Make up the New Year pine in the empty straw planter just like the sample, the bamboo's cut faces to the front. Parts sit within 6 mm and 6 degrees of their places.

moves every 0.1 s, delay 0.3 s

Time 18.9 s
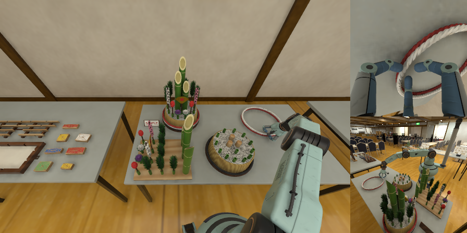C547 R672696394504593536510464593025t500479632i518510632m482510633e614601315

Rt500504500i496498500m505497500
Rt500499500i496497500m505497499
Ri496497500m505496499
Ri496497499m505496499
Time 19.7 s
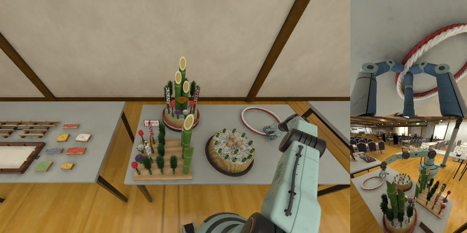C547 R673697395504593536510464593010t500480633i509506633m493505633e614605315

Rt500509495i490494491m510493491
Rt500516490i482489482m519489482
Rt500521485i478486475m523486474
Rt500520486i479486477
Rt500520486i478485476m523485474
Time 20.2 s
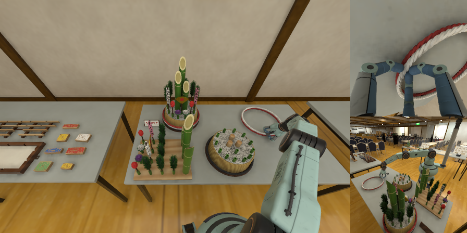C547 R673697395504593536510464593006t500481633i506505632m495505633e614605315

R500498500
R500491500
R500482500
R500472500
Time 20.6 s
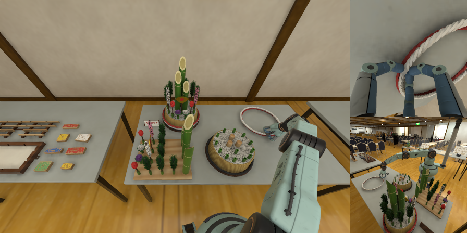C547 R672697395504593536510464593006t500482633i506505632m495505633e614605315

R499466499
R494463493500499500500
R487464485500497500500
R479464476500494500500
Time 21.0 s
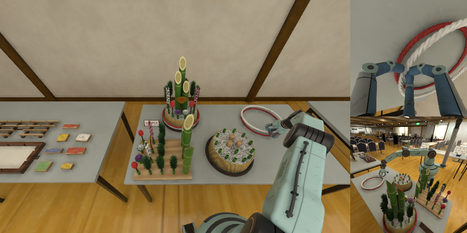C547 R672688395504593536510464593006t500482632i506506633m495505633e614597315

R474466470500490500500
R472469467501487501500
R470472466501485501500
R468474465500483501500
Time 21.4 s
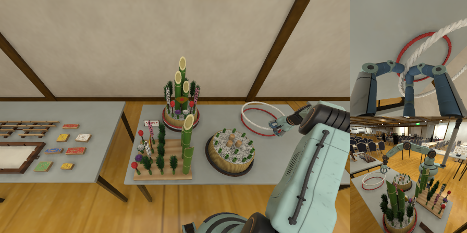C547 R665672387502593537503463593006t500482632i506506633m495505633e611573313

R468477464500482501500
R467481464501481502500
R466484464501481502500
R465487462500481501500
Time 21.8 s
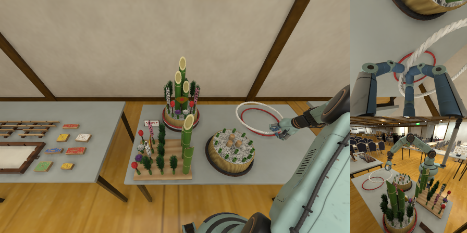C547 R650659370493593537479462590006t500482632i506506633m495505633e603546303

R464490461500482501500
R464494462501483502500
R464498463501484502500
R466504465500487502500
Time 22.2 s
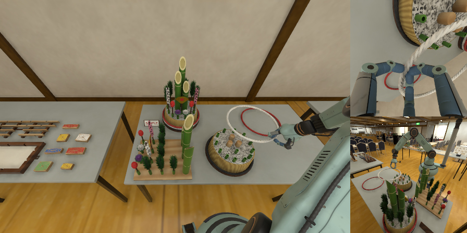C547 R636654355483592535458461582006t500482632i506506633m495505633e598536297

R470509469500489501500
R480513480500493501500
R490515490500496501500
R497509497
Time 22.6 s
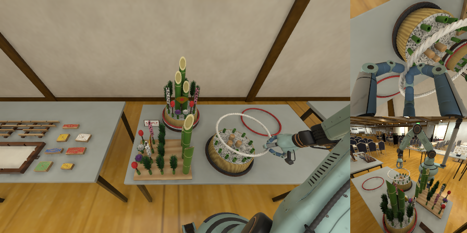C547 R619654338475592531441460570006t500482632i506506633m495505633e592527289

R499503499
hold
hold
R501508499499500501500
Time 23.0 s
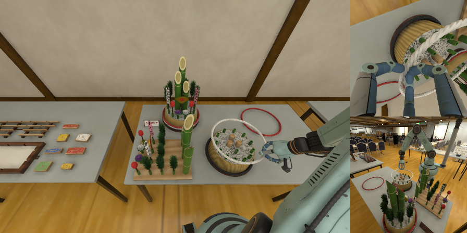C547 R616658335473591530439460568006t500482632i506506633m495505633e593528290

R502518498499500502500
R503530499
R502537499500500501500
R501538499
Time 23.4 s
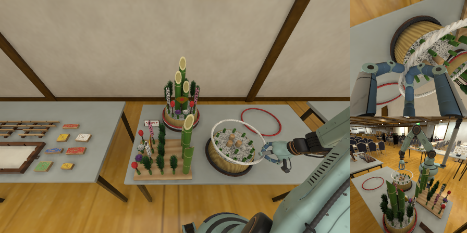C547 R617661335472592529439460568006t500482632i506506633m495505633e594529291

R501535499
R501528499
R501520498
R501511499
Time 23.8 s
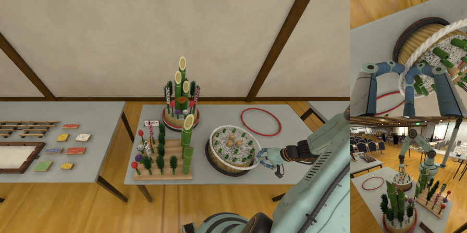C547 R617677334471591529440459569006t500482632i506506633m495505633e602540297

hold
hold
hold
hold
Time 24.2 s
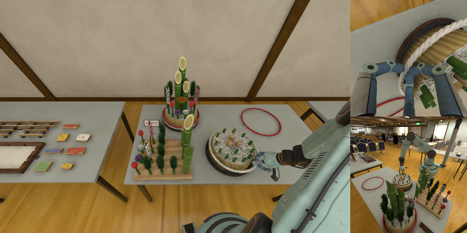C547 R618684334471591529440459569006t500482632i506506633m495505633e607547300

Rt500517488i481487479m520486478
Rt500508495i495495490m505494490
Rt500495499i512505498m487505498
Rt500490501i518508500m481509500
Rt500488503i518508503m481508502
Rt500493501i512506502
Rt500498500i505502501m496502501
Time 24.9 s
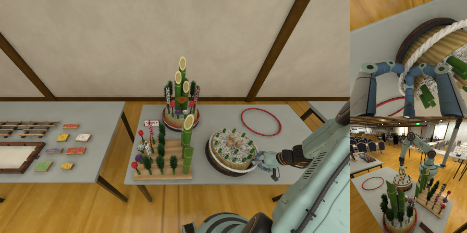C547 R618684334471591529440459569020t500478632i514509630m486509631e607547300

Rt500501499i501500500m499500500
hold
hold
hold
hold
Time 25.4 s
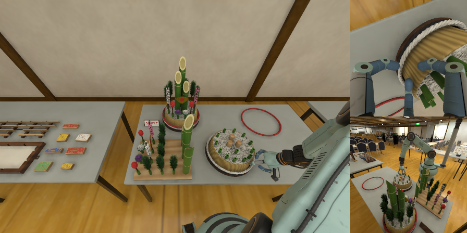C547 R618684334471591529440459569040t500472633i525514633m476514633e607547300

R502496498
R504490495
R508482492
R511474489
R516467488499503500500
R520461490499507499500
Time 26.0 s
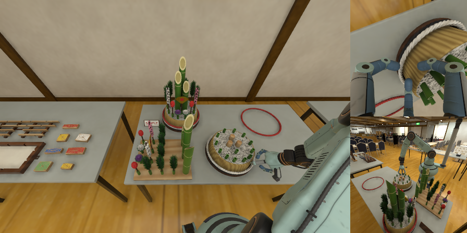C547 R619682333471591529440459569040t500472632i525514633m476514633e606545298

R524457497499509499500
R527460508498511499500
R529465520498513499500
R528472529498514499500
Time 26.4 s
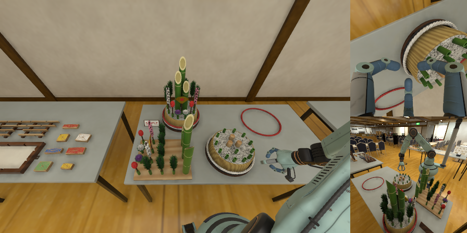C547 R625668328473592530443460572040t500472632i525514633m476514633e603535290

R528479537498515498500
R525487541498516498500
R524493545498517499500
R523499547498518499500
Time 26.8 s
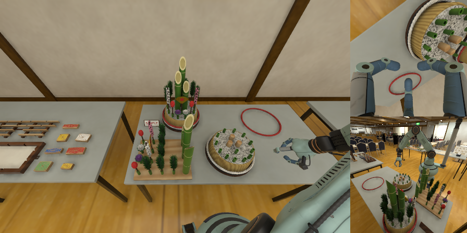C547 R638652336481593532457463582040t500472632i525514633m476514633e599530287

R522505548498518498500
R519510546498518498500
R517516546498518499500
R515522545498517499500
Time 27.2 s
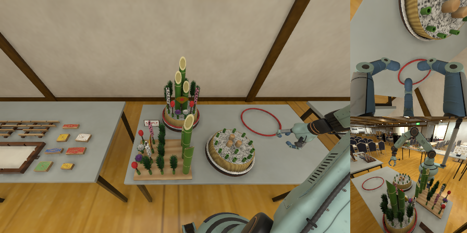C547 R649648355491594532479467592040t500472632i525514633m475514633e600536294

R513528541498517499500
R511534537499516499500
R510540533499515499500
R508543527499514500500
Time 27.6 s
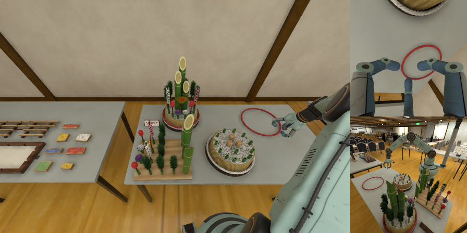C547 R657654375500596529503471596040t500472632i525514633m475514633e603550306

R505546521499512500500
R503549515499510499500
R502542508500507499500
R500531503
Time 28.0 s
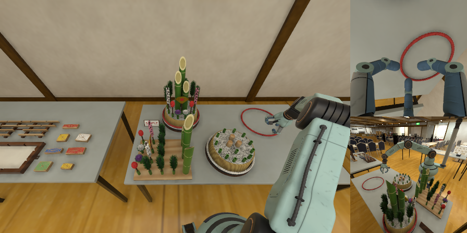C547 R662670390506596526525473593040t500472632i525514633m476514633e606571316

R500518500500501500500
R500508499
hold
hold
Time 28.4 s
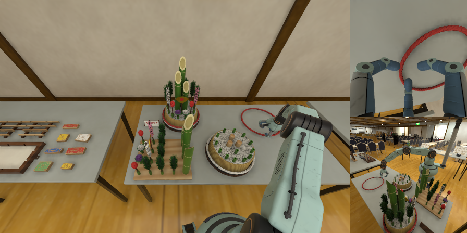C547 R663688394509597524534474590040t500472632i525514633m476514633e607588320

hold
R500505502t500505500i496498500m505498500
R500511504
R501518505t500504500i496498500m505498500
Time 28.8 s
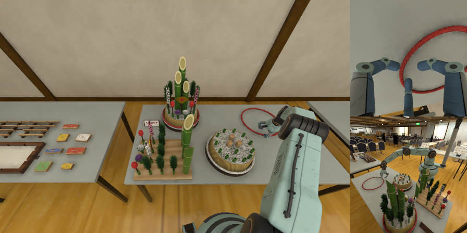C547 R663690394509597524535474590040t500472632i525514633m476514633e607590320

R502521506t500503500i496498500m504497500
R502519504501500499500t500503500i496498500m504497500
R501514503t500503500i496498500m504497500
R500507502t500503500i496497500m505497500
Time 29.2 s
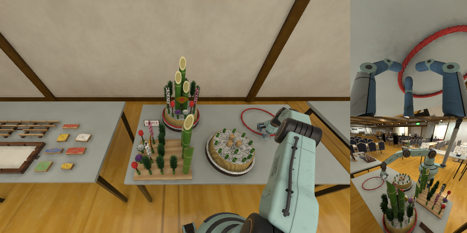C547 R663696396509597524535475590030t500477633i521512633m480512633e608596321

Rt500498500i496497500m505497500
Ri496497500m505497500
Ri495498500m505497500
Ri495498500m505497499
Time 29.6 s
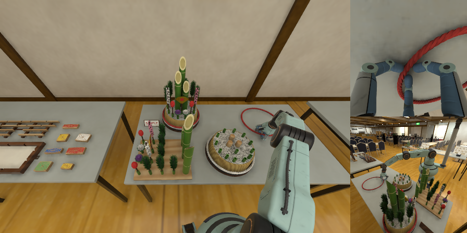C547 R664701397510596524535474590021t500480633i516509633m485509633e608604321

Ri495498500m505497499
Ri495497499m505497499
Ri495497500m504497500
Ri496497500m504497500
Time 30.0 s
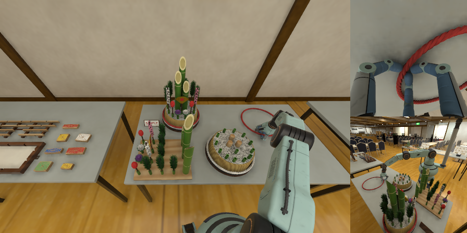C547 R664701397510596524535474590014t500478632i511506633m491506633e608604321

Rt500503500i499499499m501499499
Rt500510496i491495491m510494491
Rt500517491i483490482m518490482
Rt500520486i477487475m523486474
Rt500519487i479487478m521487477
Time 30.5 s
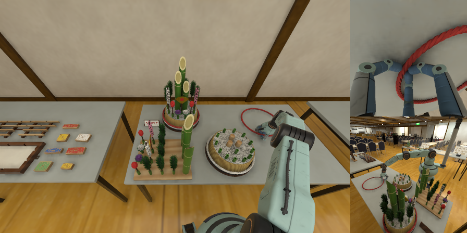C547 R664701397510596524535474590009t500478633i507504633m494504633e608603321

Rt500520486i478486477m522486476
hold
R500499500
R500492500
R501482501
R501473500
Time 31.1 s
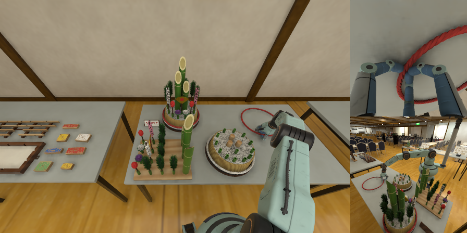C547 R664701397510596524535474590006t500480633i506505632m495504632e608604321

R499466499
R494463493500499500500
R488464485500497500500t500519487
R482464478500492500500
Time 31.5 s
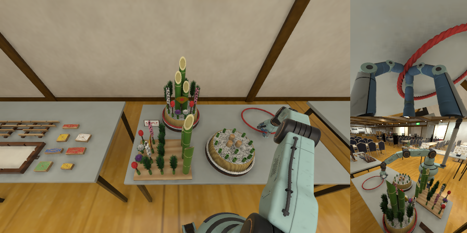C547 R664692397510596525535473590006t500481632i506505632m496505632e607597321

R478464472501486501500
R476466468502481501500
R474469467502479500500
R473471466502477500500
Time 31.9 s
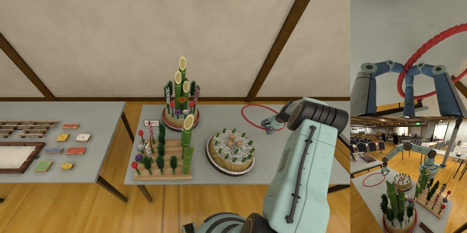C547 R657676389508596526526473593006t500481632i506505632m496505632e605573318

R473473464502475501500
R472476462501474502500
R472479461502473502500
R472484461502473502500
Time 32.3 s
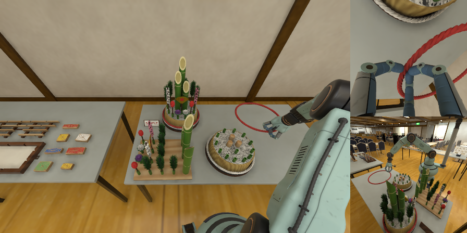C547 R646662375500595530495470595006t500481632i506505632m496505632e600550309

R472488459502474502500
R471493458502476502500
R471497458501478502500
R472503460501481502500
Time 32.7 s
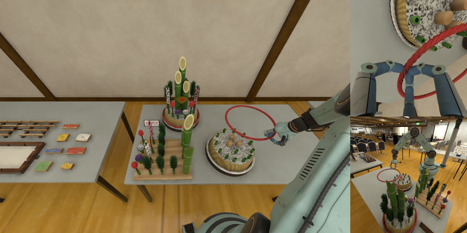C547 R633654357486594530460467585006t500481632i506505632m496505632e595536299

R477508465501485502500
R485513478500491501500
R493514489500495501500
R498509496
